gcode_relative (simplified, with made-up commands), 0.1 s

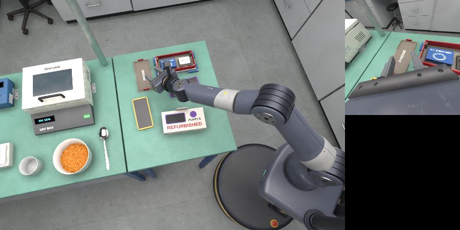R 823 15 80, 85 -18 -50, -20 -98 1, 45. Base. Camera 454 383 977, 19 -27 -94, -83 -56 -1

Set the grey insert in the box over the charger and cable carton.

G91 G1 X0.2 Y7.0 Z-2.1 A0.1 B0.7 C-4.0 S44.9
